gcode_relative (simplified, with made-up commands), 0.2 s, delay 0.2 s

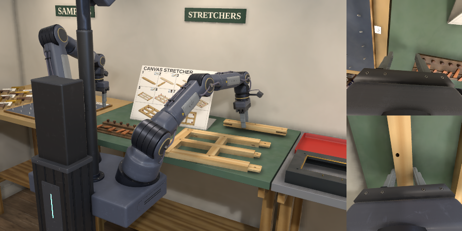R 671 -355 32, 1 -18 -98, -100 -7 0, 45. L 402 339 89, 0 0 -100, 12 -99 0, 61. Base. Camera -885 -812 560, 84 46 -30, 49 -87 2

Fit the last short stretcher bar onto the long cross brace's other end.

T1 G91 G1 X-43.1 Y-27.4 Z7.9 A0.1 B0.0 C12.2 S34.7
T2 G91 G1 X-0.5 Y0.0 Z0.2
